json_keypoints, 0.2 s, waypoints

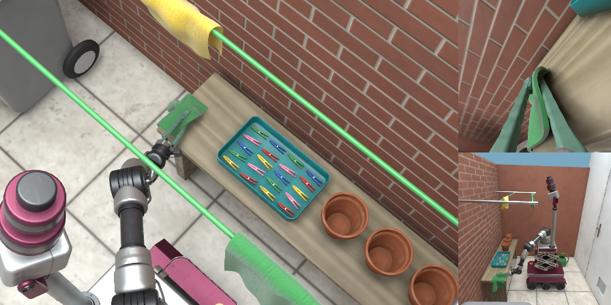R 660 438 489, 97 20 -11, 7 -72 -69, 2. Camera 24 -278 2602, 28 23 -93, 67 -75 2
{"arm": {"points": [543.1, 414.2, 502.8, 659.3, 445.8, 497.3, 660.8, 429.7, 481.7]}}

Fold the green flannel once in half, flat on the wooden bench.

{"arm": {"points": [543.1, 414.2, 502.8, 659.4, 445.1, 496.6, 660.7, 430.4, 482.4]}}
